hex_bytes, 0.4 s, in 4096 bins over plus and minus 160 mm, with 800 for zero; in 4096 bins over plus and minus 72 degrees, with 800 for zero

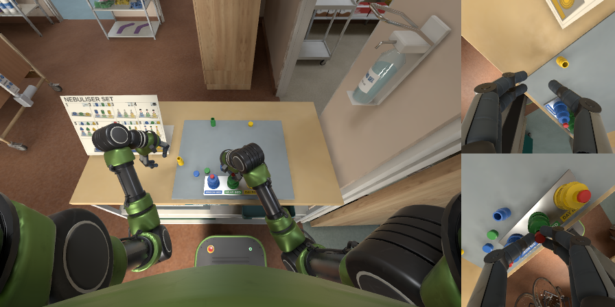R 10 707 306, 6 100 1, 78 -4 -63, 7, tips 0 -12 145, 12 11 146, -12 13 146. L -293 660 353, 1 100 0, 69 0 72, 33, tips 0 25 146, 12 -25 147, -12 -25 147. Base. Head 0 60. Camera 1652, 0 87 50, 100 0 0

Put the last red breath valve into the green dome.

7F07F98757FF7EB7FFFFF800800800800800800800800800800800800800800800BBB800800800800800800800800800800800800800800
